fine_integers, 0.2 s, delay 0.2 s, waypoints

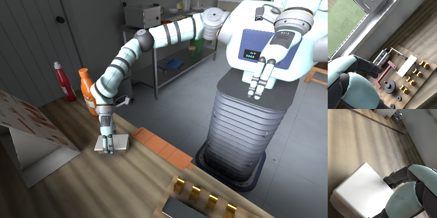R 653 -329 755, 0 0 -100, 77 64 0, 68, tips 13 -2 105, 17 81 107, 3 77 105. L 465 52 1050, 0 0 -100, -100 0 0, 81, tips 13 10 103, 18 -89 104, 3 -90 105. Camera 870 89 1258, -61 -48 -63, -61 79 -2
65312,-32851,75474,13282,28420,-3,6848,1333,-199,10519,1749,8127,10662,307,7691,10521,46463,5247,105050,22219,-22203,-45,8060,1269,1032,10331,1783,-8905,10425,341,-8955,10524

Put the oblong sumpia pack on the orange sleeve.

65265,-32877,76148,13287,28404,76,5330,1241,1435,10629,1737,7380,10748,338,6845,10437,46474,5322,105045,22220,-22206,-24,8060,1269,1033,10331,1783,-8905,10425,341,-8955,10524
